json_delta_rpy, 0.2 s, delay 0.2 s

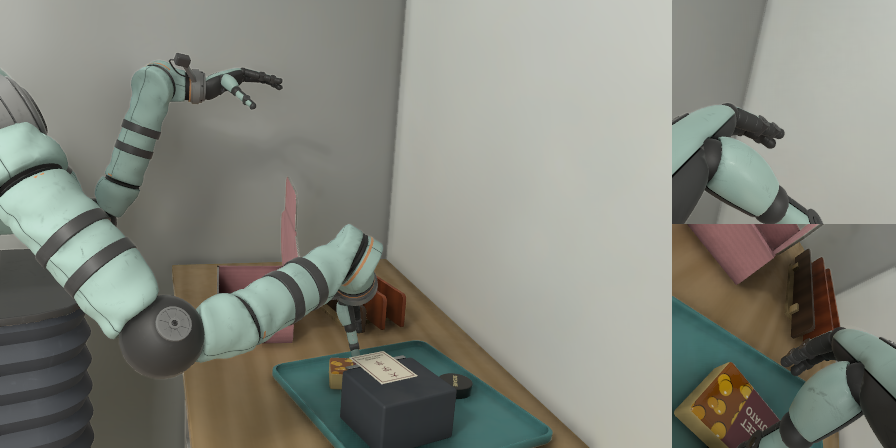R 526 -261 926, 19 -4 -98, 47 88 6, 75, tips 13 -4 105, 18 83 106, 3 84 105. L 531 115 1279, 64 -70 -32, -76 -51 -40, 81, tips 13 10 103, 18 -89 104, 3 -89 105. Base. Camera -22 -1098 1371, 50 83 -25, 86 -50 5

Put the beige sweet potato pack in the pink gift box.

{"right": {"position": {"x": 6.3, "y": -3.8, "z": -13.9}}}
